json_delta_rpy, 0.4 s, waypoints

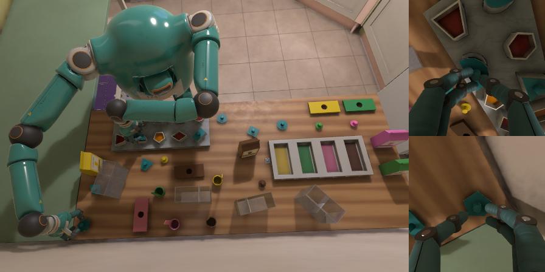R 576 -467 895, 0 1 -100, 73 -69 0, 27, tips 0 -22 145, 12 21 147, -12 21 147. L 295 -151 937, 1 -3 -100, -71 71 -3, 3, tips 0 11 146, 12 -14 147, -12 -5 145. Base. Camera 732 74 1841, -36 5 -93, 29 96 -6

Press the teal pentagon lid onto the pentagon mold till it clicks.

{"right": {"position": {"x": 0.3, "y": 0.7, "z": -15.4}, "rotation": {"roll": -0.1, "pitch": -0.1, "yaw": 0.0}, "grip": 0.11, "thumb": {"thumb_x": 0.0, "thumb_y": 6.3, "thumb_z": 0.0}, "index": {"index_x": 0.0, "index_y": -8.0, "index_z": 0.0}, "middle": {"middle_x": 0.0, "middle_y": -8.0, "middle_z": 0.0}}, "left": {"position": {"x": -0.4, "y": -0.1, "z": -17.0}, "rotation": {"roll": -0.2, "pitch": -0.1, "yaw": 0.0}, "grip": 0.00, "thumb": {"thumb_x": 0.0, "thumb_y": -5.6, "thumb_z": -2.0}, "index": {"index_x": 0.0, "index_y": 8.8, "index_z": -3.0}, "middle": {"middle_x": 0.0, "middle_y": 0.1, "middle_z": -0.1}}, "base": {"forward": 0.0, "left": 0.1, "turn_left": 0.0}}
